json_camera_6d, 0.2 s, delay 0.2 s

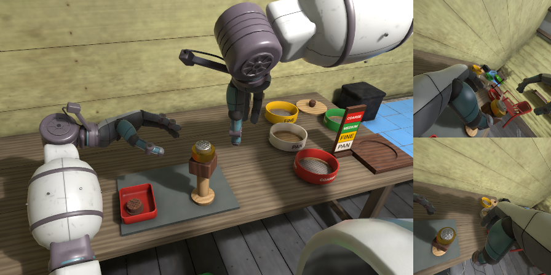R 80 -28 643, -1 81 59, 38 -54 75, 75, tips 21 11 153, 30 106 154, 5 106 155. L -106 4 741, 92 39 -9, -31 54 -79, 80, tips 21 -8 153, 30 -108 155, 6 -108 155. Base. Camera 622, 1 -82 -58
{"right": {"position": [0.080, -0.028, 0.643], "rotation": [-0.927, -0.229, 0.298, 0.375, -0.542, 0.752], "gripper": 0.075, "thumb": [0.021, 0.011, 0.153], "index": [0.030, 0.106, 0.154], "middle": [0.005, 0.106, 0.155]}, "left": {"position": [-0.106, 0.004, 0.741], "rotation": [0.262, -0.747, -0.611, -0.305, 0.537, -0.787], "gripper": 0.080, "thumb": [0.021, -0.008, 0.153], "index": [0.030, -0.108, 0.155], "middle": [0.006, -0.108, 0.155]}, "base": [0.000, 0.000, 0.000]}

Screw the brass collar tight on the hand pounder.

{"right": {"position": [0.085, -0.028, 0.640], "rotation": [-0.935, -0.214, 0.282, 0.354, -0.539, 0.765], "gripper": 0.075, "thumb": [0.021, 0.010, 0.153], "index": [0.030, 0.105, 0.154], "middle": [0.005, 0.106, 0.154]}, "left": {"position": [-0.110, -0.002, 0.739], "rotation": [0.262, -0.747, -0.611, -0.305, 0.537, -0.787], "gripper": 0.080, "thumb": [0.021, -0.007, 0.153], "index": [0.030, -0.107, 0.155], "middle": [0.006, -0.108, 0.155]}, "base": [0.000, 0.000, 0.000]}
